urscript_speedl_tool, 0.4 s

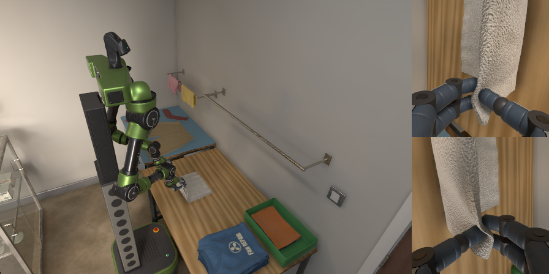R -132 1193 1232, 55 72 42, 63 -69 35, 0, tips 0 -5 140, 12 9 144, -12 9 144. L -234 1193 1418, 65 72 24, -64 69 -34, 0, tips 0 6 140, 12 -9 144, -12 -10 145. Base. Camera 1349, 1 54 84, 100 -3 0

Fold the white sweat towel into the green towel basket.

speedl(in_tool([-0.012, 0.145, -0.002, -0.21, 0.00, -0.03]), a=5) # right
rq_move(254) # right
set_thumb([0.000, 0.000, 0.000]) # right
set_index([0.000, 0.000, 0.000]) # right
set_middle([0.000, 0.000, 0.000]) # right
speedl(in_tool([0.011, -0.144, -0.002, 0.20, 0.00, 0.02]), a=5) # left
rq_move(255) # left
set_thumb([0.000, 0.000, 0.000]) # left
set_index([0.000, 0.000, 0.000]) # left
set_middle([0.000, 0.000, 0.000]) # left
set_base([0.000, 0.000, 0.000])
